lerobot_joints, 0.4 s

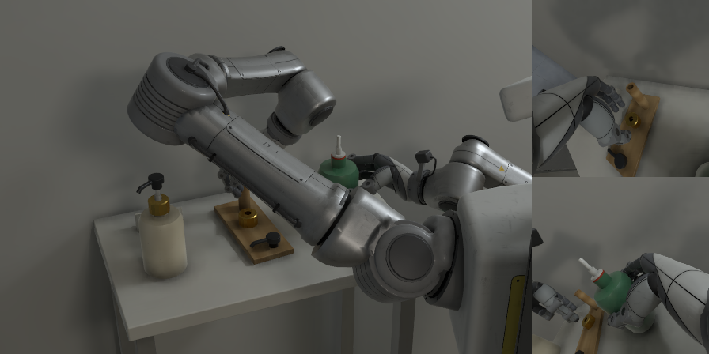R joints 53 10 -48 106 -163 50 -66, 512 295 78, -5 96 -26, 100 5 0, 71, tips 11 7 134, 26 93 135, 7 94 135, -11 95 131. L joints -45 128 44 113 -98 86 -64, 471 452 89, 1 0 -100, -25 -97 0, 47, tips 13 -20 134, 25 -83 135, 7 -82 135, -11 -43 71. Torso joints 580. Camera -927 378 952, 86 3 -51, 2 -100 -3
{"right_j1.pos": 53.1, "right_j2.pos": 9.9, "right_j3.pos": -48.5, "right_j4.pos": 105.9, "right_j5.pos": -162.6, "right_j6.pos": 50.0, "right_j7.pos": -65.8, "right_grip.pos": 68, "right_thumb_x.pos": 11.4, "right_thumb_y.pos": 6.7, "right_thumb_z.pos": 134.1, "right_index_x.pos": 25.5, "right_index_y.pos": 93.0, "right_index_z.pos": 135.5, "right_middle_x.pos": 6.7, "right_middle_y.pos": 94.3, "right_middle_z.pos": 135.2, "right_ring_x.pos": -10.8, "right_ring_y.pos": 95.0, "right_ring_z.pos": 131.1, "left_j1.pos": -44.6, "left_j2.pos": 128.1, "left_j3.pos": 44.4, "left_j4.pos": 113.4, "left_j5.pos": -98.1, "left_j6.pos": 86.2, "left_j7.pos": -63.5, "left_grip.pos": 45, "left_thumb_x.pos": 13.5, "left_thumb_y.pos": -19.5, "left_thumb_z.pos": 134.1, "left_index_x.pos": 25.3, "left_index_y.pos": -83.4, "left_index_z.pos": 135.4, "left_middle_x.pos": 6.7, "left_middle_y.pos": -82.0, "left_middle_z.pos": 135.2, "left_ring_x.pos": -10.7, "left_ring_y.pos": -43.3, "left_ring_z.pos": 70.9, "t1.pos": 579.5}

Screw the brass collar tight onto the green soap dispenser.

{"right_j1.pos": 53.0, "right_j2.pos": 10.0, "right_j3.pos": -48.5, "right_j4.pos": 105.9, "right_j5.pos": -162.7, "right_j6.pos": 49.9, "right_j7.pos": -65.9, "right_grip.pos": 54, "right_thumb_x.pos": 10.9, "right_thumb_y.pos": 36.9, "right_thumb_z.pos": 130.7, "right_index_x.pos": 24.4, "right_index_y.pos": 75.5, "right_index_z.pos": 134.4, "right_middle_x.pos": 6.5, "right_middle_y.pos": 84.9, "right_middle_z.pos": 134.2, "right_ring_x.pos": -10.3, "right_ring_y.pos": 90.1, "right_ring_z.pos": 131.1, "left_j1.pos": -48.1, "left_j2.pos": 127.7, "left_j3.pos": 45.6, "left_j4.pos": 113.3, "left_j5.pos": -99.6, "left_j6.pos": 85.4, "left_j7.pos": -63.2, "left_grip.pos": 46, "left_thumb_x.pos": 13.5, "left_thumb_y.pos": -18.8, "left_thumb_z.pos": 133.8, "left_index_x.pos": 25.3, "left_index_y.pos": -82.9, "left_index_z.pos": 134.8, "left_middle_x.pos": 6.7, "left_middle_y.pos": -82.6, "left_middle_z.pos": 134.9, "left_ring_x.pos": -10.8, "left_ring_y.pos": -43.7, "left_ring_z.pos": 70.4, "t1.pos": 580.3}
